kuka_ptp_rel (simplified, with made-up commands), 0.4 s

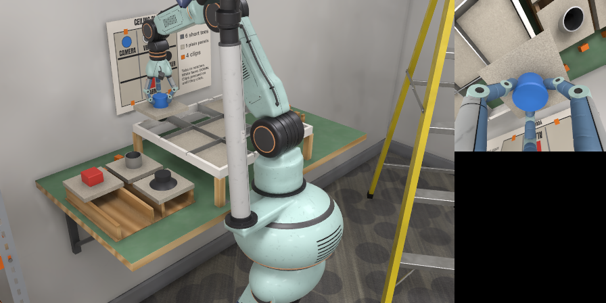R joints -2 22 86 1 67 -28, 524 24 255, 0 1 -100, 86 50 0, 48, tips 0 -32 146, 27 17 146, -29 16 146. Torso joints 303. Base. Camera -815 957 891, 64 -61 -47, -69 -73 0

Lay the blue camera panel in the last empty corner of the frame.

PTP_REL {A1 4.02, A2 5.24, A3 -4.15, A4 0.83, A5 -0.73, A6 -4.37}
GRIP(33.6)
SET_index({index_x 0.3, index_y -0.9, index_z 0.0})
SET_middle({middle_x 0.9, middle_y 1.0, middle_z 0.0})
